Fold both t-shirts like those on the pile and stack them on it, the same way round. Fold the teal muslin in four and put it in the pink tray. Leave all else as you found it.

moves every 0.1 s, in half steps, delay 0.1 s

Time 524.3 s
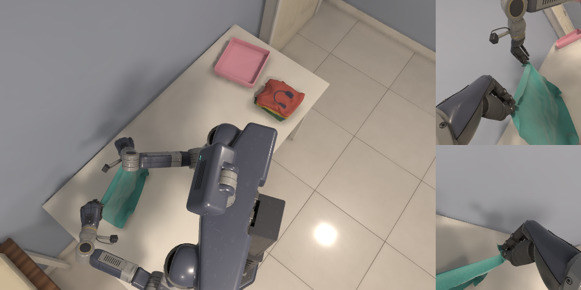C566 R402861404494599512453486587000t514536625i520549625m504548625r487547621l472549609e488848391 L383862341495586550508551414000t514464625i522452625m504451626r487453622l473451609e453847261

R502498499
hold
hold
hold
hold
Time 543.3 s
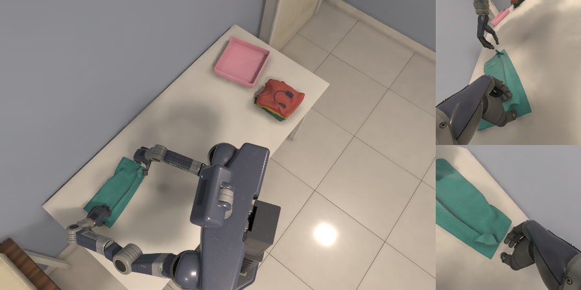C566 R412923414500600500408500539019t515530624i521564625m504563625r487564622l473566609e509893386 L371930343503600506457507410029t515475624i521431625m504431625r488431621l472428609e420856287

R503476492 L504482498500498500500
R503462488 L505470497500496500500
R503456483 L507460497500494500500
R502456481 L507454497502490499500
R504460480501500502500 L509452500502488499500e508514461
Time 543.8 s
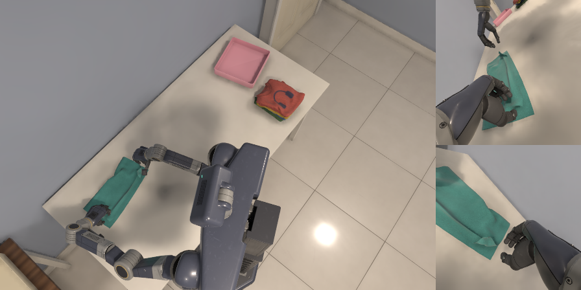C566 R412916412500600500408500539019t515530624i521564625m504563625r487564622l473566609e508893387 L371924342503600506460506409029t515475624i521431625m504431625r488431621l472428609e421860281

R503466479 L511450504502486499500
R503472479501500502500 L513450505502484499500
R504476480502500504500 L514452506502484499500
R506482480 L515454508502486499500
R504488485 L512464507502490499500
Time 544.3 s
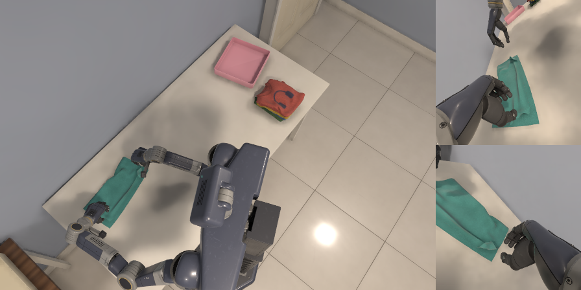C566 R412907407498600501408497539019t515530624i521564625m504563625r487564622l473566609e506893387 L373911344502600508473508404029t515475624i521431625m504431625r488431621l472428609e424865271

R502492490501500502500 L507474505500494500500
L504488503
hold
R502500499
hold
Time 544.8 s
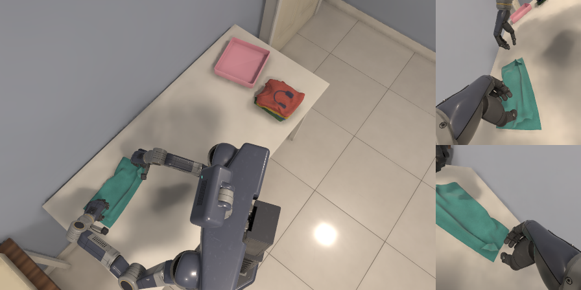C566 R412906404497600502408496539019t515530624i521564625m504563625r487564622l473566609e506893387 L375905345502600508478508403029t515475624i521431625m504431625r488431621l472428609e425866270

hold
hold
hold
hold
L500498500
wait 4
R500498496 L502500495500498500500 B500500499
R499498494500498500500 L503500492 B500500497
R497500493 L501498488500498500500 B500501495
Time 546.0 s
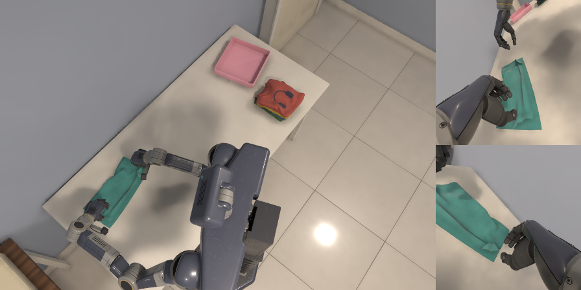C566 R412905404497600501408496539019t515530624i521564625m504563625r487564622l473566609e506893387 L374905345502600508479508403029t515475624i521431625m504431625r488431621l472428609e425866270

R495500489500496500500 L500498487500498500500 B500501493
R491498486500496500500 L500498482500496500500 B501500491
R490498485500496500500 L501498479500496500500 B501500490
R490500485500496500500 L500498478500496500500 B500501488
R489498481498494501500 L499500474500494500500 B500501487
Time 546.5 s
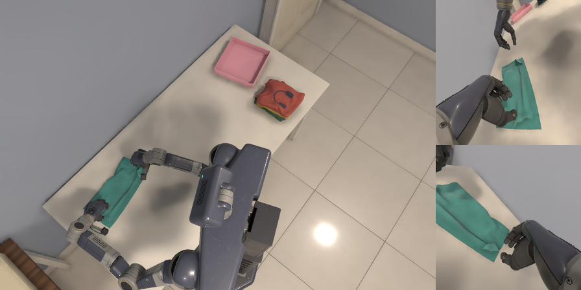C566 R412906404497600501408497538019t515530624i521564625m504563625r487564622l473566609e507892388 L375905345502600508479508403029t515475624i521431625m504431625r488431621l472428609e424867270

R487496477498494501500 L499498471500494500500 B501501486
R484498477500494500500 L500498469500494500500 B501501484
R483500475500494500500 L497500466500494500500e507504474 B501501482
R482500473501492502500 L498500463500492500500 B501501482
R482500473501492502500 L498498463500492500500 B501501481
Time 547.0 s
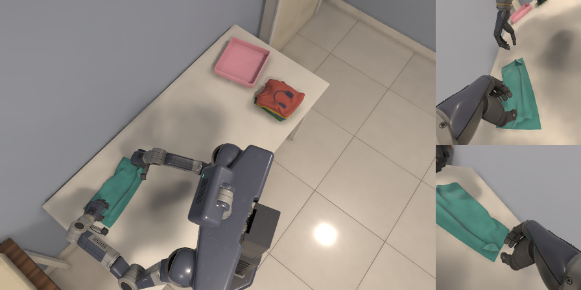C566 R412905404497600501408497539019t515530624i521564625m504563625r487564622l473566609e507892390 L374905345502600508478509403029t515475624i521431625m504431625r488431621l472428609e424869269

R482498471500492500500 L499498461500492500500 B501501480
R481498469500492500500 L498498459500492500500 B501501479
R478498468500490500500 L497500457500492500500 B501501478
R478498468500490500500 L499500456500490500500 B501501477
R478498468498492501500e483490515 L499498456500490500500 B501502477
